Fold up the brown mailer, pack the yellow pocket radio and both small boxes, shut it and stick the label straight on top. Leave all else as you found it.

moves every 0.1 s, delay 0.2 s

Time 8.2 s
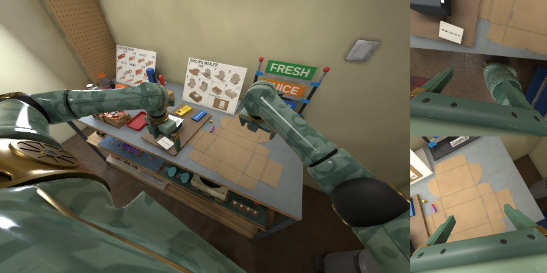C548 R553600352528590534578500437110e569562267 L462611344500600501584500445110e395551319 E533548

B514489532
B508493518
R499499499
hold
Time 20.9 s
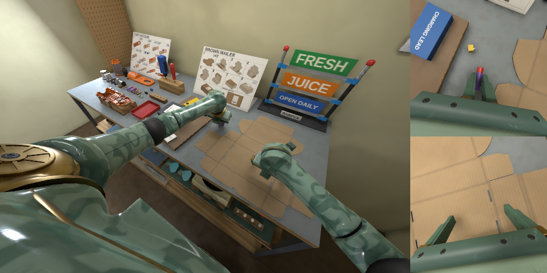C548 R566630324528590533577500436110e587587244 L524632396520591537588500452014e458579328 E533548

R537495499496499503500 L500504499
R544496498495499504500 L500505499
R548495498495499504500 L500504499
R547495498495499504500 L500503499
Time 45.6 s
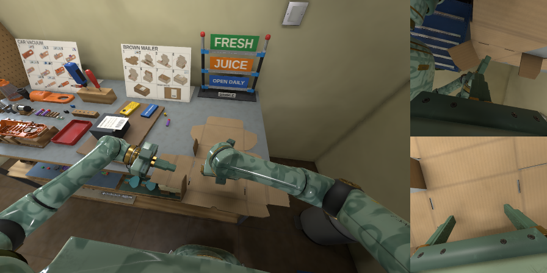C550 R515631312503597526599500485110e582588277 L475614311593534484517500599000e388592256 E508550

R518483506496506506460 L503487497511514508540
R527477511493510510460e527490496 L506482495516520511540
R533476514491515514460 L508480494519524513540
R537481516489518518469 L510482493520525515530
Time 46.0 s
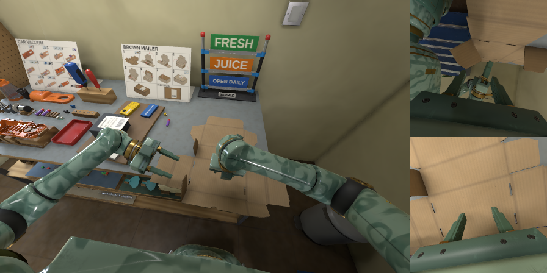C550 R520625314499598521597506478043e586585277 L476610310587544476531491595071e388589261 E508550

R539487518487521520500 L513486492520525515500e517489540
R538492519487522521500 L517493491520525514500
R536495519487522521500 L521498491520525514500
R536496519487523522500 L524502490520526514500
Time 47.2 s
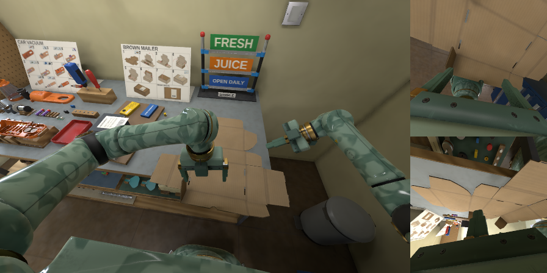C550 R563616337426567507517528406000e611581261 L501608299508599489600492498110e427576305 E508550

R505514510489519517500 L508536496
R504515510490518517500 L505536497
R502512508492515514500 L504529498
R501507504495509508500 L502517499
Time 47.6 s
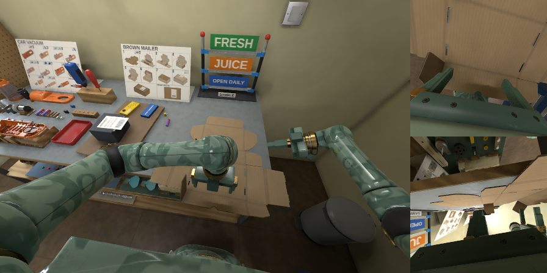C550 R568621343413545522480508402000e608585259 L508624297499600500599501483110e437584300 E508550

hold
hold
hold
hold
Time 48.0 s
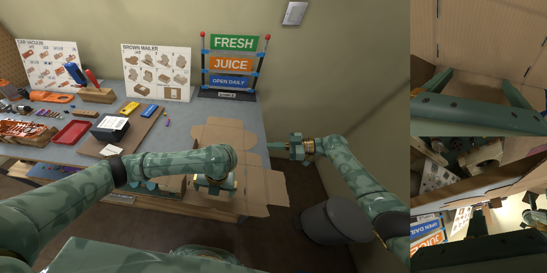C550 R568624344412537529469499405000e606588258 L509630297500600500599500483110e438590296 E508550

hold
R498504500 L500509501e501508492
R497509500 L501517502e501513487
R496512500 L501516501503500500500e500512487
R496512500 L500512500506501499500
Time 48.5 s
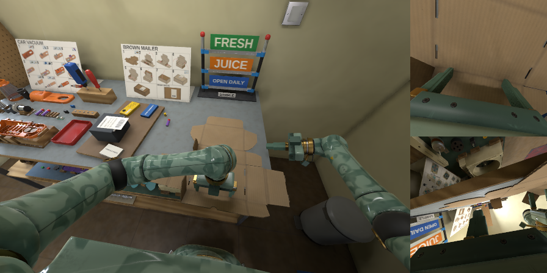C550 R568625344412537529469500405000e605589259 L509633297500600500599500483110e438591294 E508550

R496512500 L500509500507501499500
R495511500 L499507500508500498500
R486506503
R477502505
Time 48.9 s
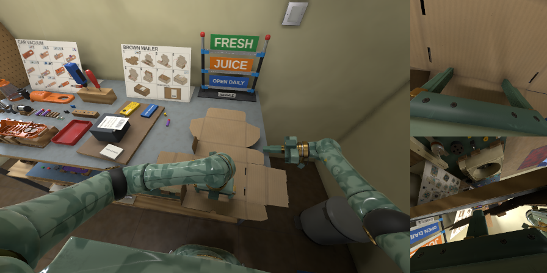C550 R566631345412537529469500405000e602590260 L509638298501600508598501483110e437596290 E508550

R470501507
R466500507 L500501500500500500500
R471500506
R479499504
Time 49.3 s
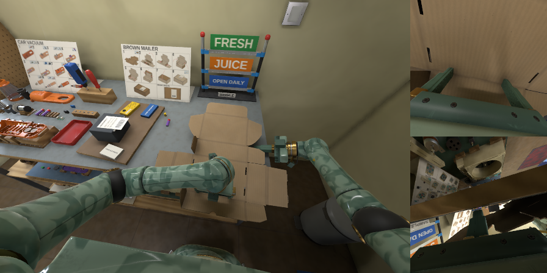C550 R556633347412537529469500405000e598592262 L509638298502599511599500483110e437596289 E508550

R487495503501499503500
R491491501502498505500
R495489501502498506500
R497489500502498506500 L500499499
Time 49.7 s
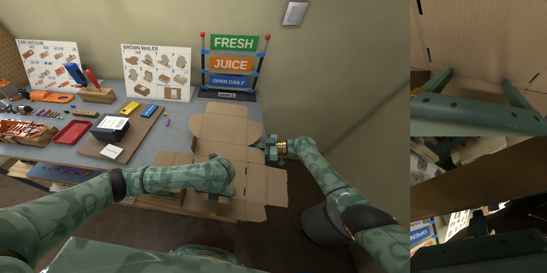C550 R548632349411536528470499405000e594593263 L509638298501599512599501483110e437596289 E508550

R499493500502499504500 L500493499501500499500
L500487499503500499500
L500483500503500499500
L500484501503500499500
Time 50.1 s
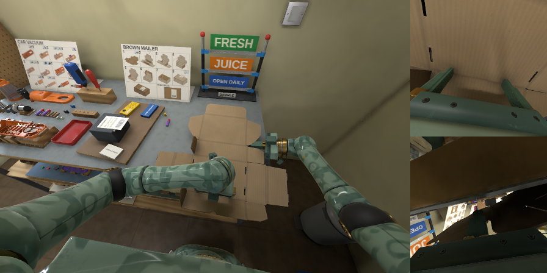C550 R546628349408528527472500404000e593593264 L509637297502599512599500483110e437596289 E508550

L501488507503500500500
L502491514504500500500
L504494522504500499500
L505498527504500499500
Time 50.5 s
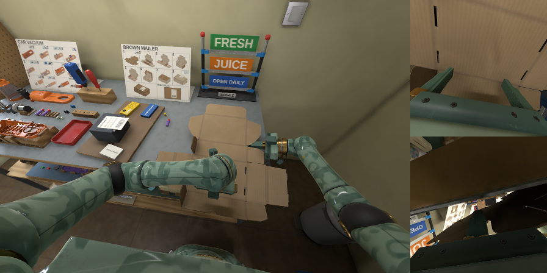C550 R546628349408528527472500404000e593593264 L510631299503598517599500483110e437593292 E508550

L504502526504500499500e503502499
L503505521504500499500
L502510514
L501513508
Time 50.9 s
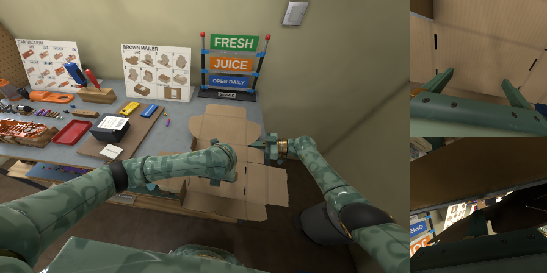C550 R546628349408528527472500404000e593593264 L511630310504597523599500483110e438592293 E508550

L501514504501500500500
L500512502
L500511501
L500510500500500500500
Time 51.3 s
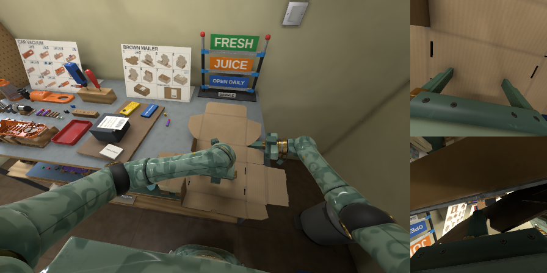C550 R547628349408528527472500404000e593593264 L512634314504597526599500483110e439594292 E508550

hold
hold
R497490497500497501500
R494483491500495501500
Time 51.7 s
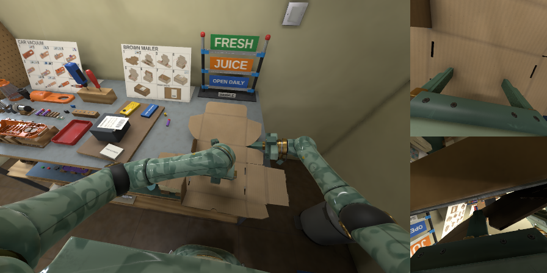C550 R546628349408528527472500404000e593593264 L512634314504597526599500483110e439594292 E508550

R493482483499493500500
R492485474499491500500
R491491465499490499500
R491496461500490499500 L500508500
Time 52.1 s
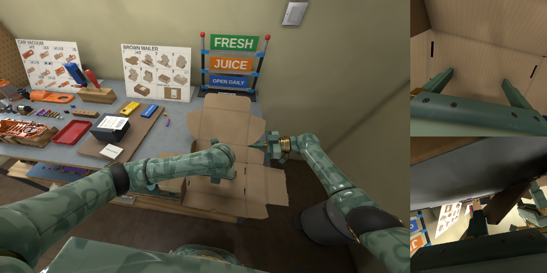C550 R545621344406528520479500402000e596593262 L512634314504597526599500483110e439594292 E508550

R493499473500493499500
R497501491
R500507505499502499500
R502512512499506497500
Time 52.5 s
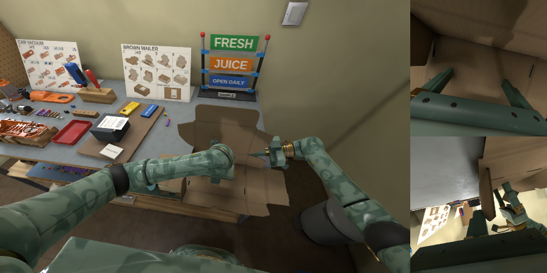C550 R542619332405529510489501401000e602594255 L512635314505597526599500483110e438594292 E508550

R504516515499505494500
R506518516499503493500
R508518512499502492500
R509516507499501492500
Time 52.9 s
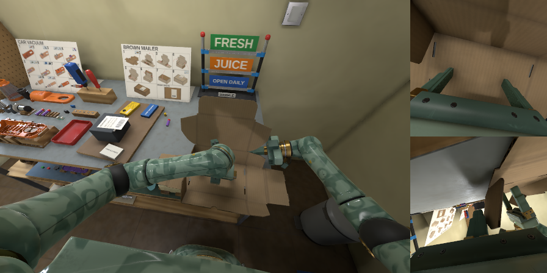C550 R544624337407534515484500401000e600594256 L512635314505596526599500483110e438594292 E508550

R512513503499500494500
R514509501499500496500
R516507500499500497500
R516506499
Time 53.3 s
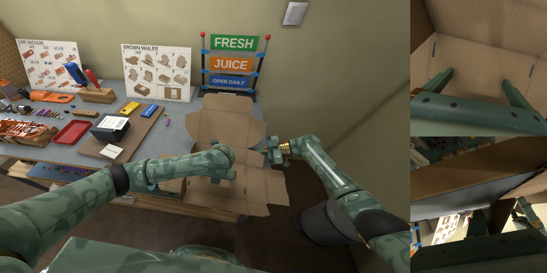C550 R547630340411542516483500402000e599592260 L512635314505596526599500483110e438594292 E508550

R510503499500500499500
hold
hold
hold
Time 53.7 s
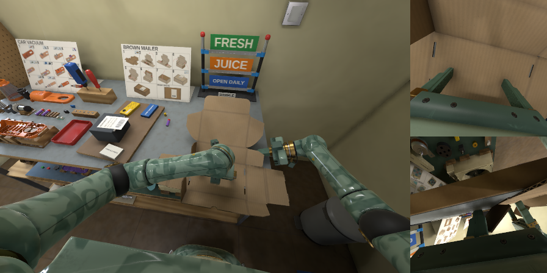C550 R553632339412545515483500401000e601591260 L512635314505597526599500483110e438594292 E508550

hold
hold
R501501501
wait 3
R505500498
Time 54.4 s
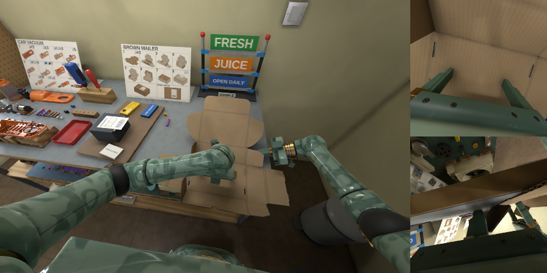C550 R553632339412545515483500401000e601591261 L512635314505597526599500483110e438594292 E508550

R509501495500500501500
R509501490500500502500
R507501486
R503498482500499502500
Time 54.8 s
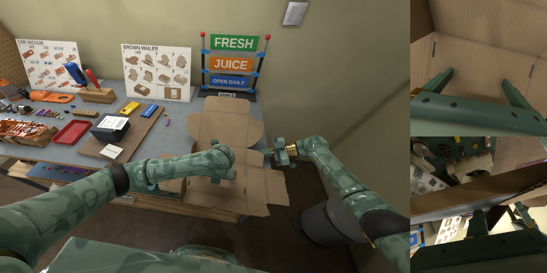C550 R555632339412545516483500402000e602591260 L512635314505597526599500483110e438594292 E508550

R500495479500499502500
R496490480500500503500
R491486483501500503500
R484485487501500504500
